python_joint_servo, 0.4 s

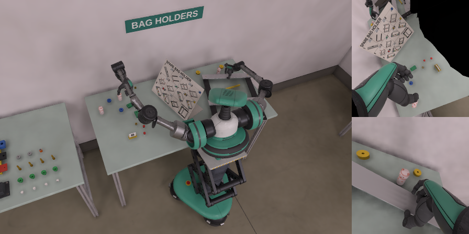R joints 97 59 -98 65 88 -49 29, 653 -435 35, -6 20 -98, 95 -30 -12, 30, tips 15 16 111, 16 78 111, 6 45 63, -11 43 56, -22 42 51. L joints 146 55 -116 50 112 -115 -90, 478 515 356, -4 46 -89, -7 89 46, 44, tips 15 -17 125, 21 -76 125, 4 -76 125, -12 -77 122, -27 -79 109. Torso joints 196. Base. Camera -680 731 1652, 53 -28 -80, -40 -92 6
right.servo_j([1.693, 1.033, -1.706, 1.129, 1.532, -0.847, 0.505])
right.gripper.move(0.030)
right.move_thumb(0.015, 0.016, 0.111)
right.move_index(0.016, 0.078, 0.111)
right.move_middle(0.006, 0.045, 0.063)
right.move_ring(-0.011, 0.043, 0.056)
right.move_little(-0.022, 0.042, 0.051)
left.servo_j([2.544, 0.964, -2.030, 0.867, 1.951, -2.011, -1.566])
left.gripper.move(0.044)
left.move_thumb(0.015, -0.017, 0.125)
left.move_index(0.021, -0.076, 0.125)
left.move_middle(0.004, -0.076, 0.125)
left.move_ring(-0.012, -0.077, 0.122)
left.move_little(-0.027, -0.079, 0.109)
torso.move(0.196)
base.move(0.000, 0.000, 0.000)

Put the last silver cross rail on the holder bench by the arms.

right.servo_j([1.692, 1.037, -1.706, 1.141, 1.522, -0.845, 0.519])
right.gripper.move(0.016)
right.move_thumb(0.018, 0.040, 0.102)
right.move_index(0.018, 0.056, 0.104)
left.servo_j([2.545, 0.966, -2.030, 0.870, 1.950, -2.011, -1.566])
